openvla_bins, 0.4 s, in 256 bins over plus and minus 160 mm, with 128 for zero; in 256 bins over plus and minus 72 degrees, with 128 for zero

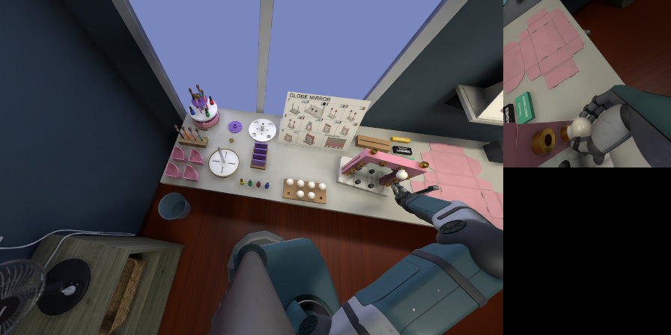R 705 98 817, 21 -56 80, 49 77 41, 32, tips 15 22 124, 24 69 126, 7 69 125. Base. Head 80 67. Camera 913, 0 -39 -92

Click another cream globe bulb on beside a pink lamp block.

128 128 128 128 128 128 116 128 125 128 128 133 128 128 132 128 128 128 128 128 128
